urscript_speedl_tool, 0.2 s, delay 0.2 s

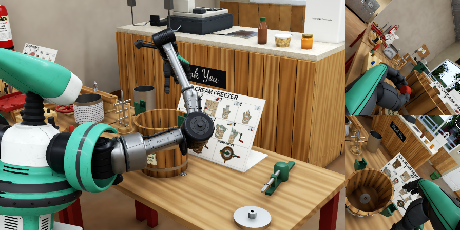R -17 464 1487, 0 100 0, 35 0 94, 96, tips 15 -12 123, 21 106 124, 4 106 125, -13 107 122, -28 104 102. L -175 671 1481, 67 1 74, 74 7 -67, 14, tips 16 -32 124, 23 -63 126, 4 -60 124, -10 -43 56, -22 -41 51. Base. Camera 846, -2 36 93, 100 4 0

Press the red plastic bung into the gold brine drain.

speedl(in_tool([0.000, 0.000, 0.000, 0.00, 0.00, 0.00]), a=5) # right
rq_move(0) # right
set_thumb([0.000, 0.000, 0.000]) # right
set_index([0.000, 0.000, 0.000]) # right
set_middle([0.000, 0.000, 0.000]) # right
set_ring([0.000, 0.000, 0.000]) # right
set_little([0.000, 0.000, 0.000]) # right
speedl(in_tool([0.000, 0.000, 0.000, 0.00, 0.00, 0.00]), a=5) # left
rq_move(207) # left
set_thumb([-0.005, 0.034, 0.009]) # left
set_index([-0.001, -0.028, 0.005]) # left
set_middle([-0.005, -0.019, 0.007]) # left
set_ring([0.000, 0.000, 0.000]) # left
set_little([0.000, 0.000, 0.000]) # left
set_base([0.000, 0.000, 0.00])
